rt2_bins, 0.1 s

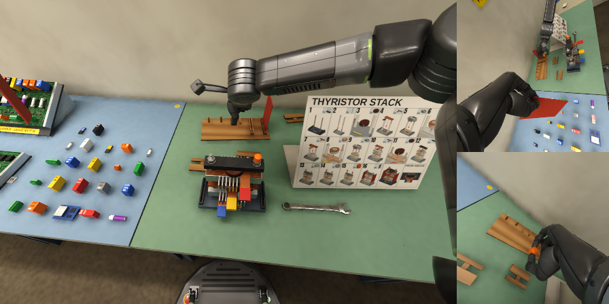R 550 -17 166, 1 1 -100, 100 -3 0, 4, tips 18 33 106, 19 59 108, 6 45 63, -10 43 56, -22 42 51. L 407 405 455, 0 0 -100, -50 87 0, 0, tips 15 -39 124, 20 -52 126, 4 -51 124, -13 -47 122, -27 -49 109. Base. Head 0 48. Camera 105 2 562, 62 0 -79, 0 -100 0

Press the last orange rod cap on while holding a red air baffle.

0 112 132 136 128 128 126 255 128 128 128 128 128 128 128 128 128 128 128 128 128 128 128 128 128 128 128 128 128 255 128 128 128 128 128 128 128 128 128 128 128 128 128 128 128 128 128 128 128 128
